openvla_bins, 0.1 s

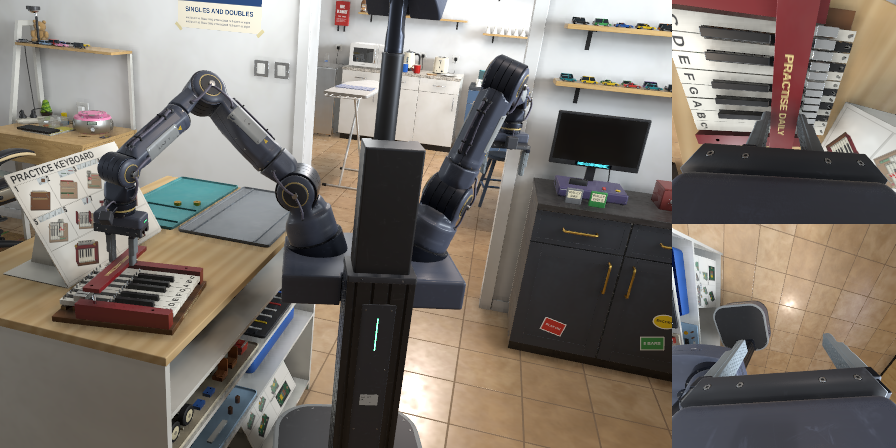R 514 -166 1776, -8 93 35, 100 5 8, 110. L -505 81 1358, -12 90 41, -99 -15 4, 37. Base. Camera 1544, 8 -93 -35

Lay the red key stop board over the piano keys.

128 128 128 128 128 128 255 128 128 128 128 128 128 65 128 128 128
